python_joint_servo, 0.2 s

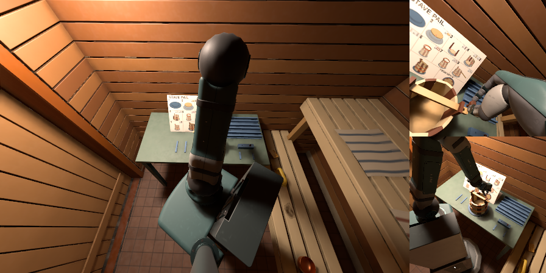R joints 71 18 142 -17 -1, 206 -384 1075, -1 0 -100, 33 -94 0, 3, tips 15 31 124, 16 55 126, 6 45 63. Torso joints 807. Base. Head -55 56. Camera -20 115 1746, 32 -46 -83, -82 -57 0
arm.servo_j([1.243, 0.306, 2.477, -0.288, -0.015])
arm.gripper.move(0.003)
arm.move_thumb(0.015, 0.031, 0.124)
arm.move_index(0.016, 0.055, 0.126)
arm.move_middle(0.006, 0.045, 0.063)
torso.move(0.807)
base.move(0.000, 0.000, 0.000)
head.move(-0.965, 0.981)

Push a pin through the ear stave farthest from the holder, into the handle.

arm.servo_j([1.074, 0.297, 2.493, -0.294, -0.001])
arm.gripper.move(0.000)
arm.move_thumb(0.017, 0.042, 0.121)
arm.move_index(0.018, 0.043, 0.122)
